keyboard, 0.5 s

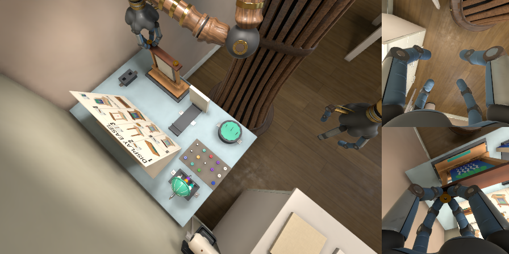R -198 682 630, 0 100 0, -33 0 -94, 23, tips 0 -21 179, 21 -1 180, 1 21 180, -20 0 180. L 577 727 213, 0 100 0, -42 0 91, 90, tips 0 55 179, 55 0 179, 0 -55 179, -54 0 179. Base. Camera 1740, -1 95 30, 100 1 0

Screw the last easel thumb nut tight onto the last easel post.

R> d1 e60 x18 thumb 0 7 -4 index -12 0 -7 middle 0 -12 -7 ring 11 -1 -7
